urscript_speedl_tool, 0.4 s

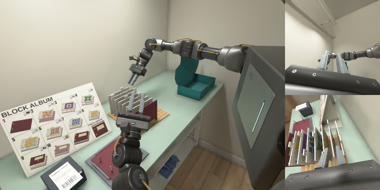R -97 429 920, -51 70 -49, -69 0 73, 22. L -30 284 493, 19 -61 77, 98 21 -7, 24. Base. Camera 620, -2 50 87, 100 5 0

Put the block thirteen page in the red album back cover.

speedl(in_tool([-0.029, -0.012, 0.051, 0.00, 0.02, 0.00]), a=5) # right
rq_move(205) # right
speedl(in_tool([0.000, 0.000, 0.000, 0.00, 0.00, 0.00]), a=5) # left
rq_move(199) # left
set_base([0.000, 0.000, 0.000])
